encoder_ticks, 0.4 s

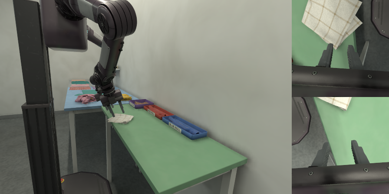R joints 47 60 -117 126 0 -59 21, 272 -154 104, 38 8 -92, 92 -15 36, 45. L joints 68 22 -138 115 -25 -61 56, 271 70 73, 39 -11 -91, -89 23 -40, 30. Torso joints 870. Base. Camera 74 -933 365, 41 89 -21, 91 -42 3
2579,2726,720,3479,2051,1379,2292,45,2827,2301,481,3356,1764,1355,2681,30,870,0,0,2048

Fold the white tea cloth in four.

2584,2640,569,3439,2382,1396,1996,42,2771,2335,368,3361,2237,1301,2249,30,871,0,0,2048
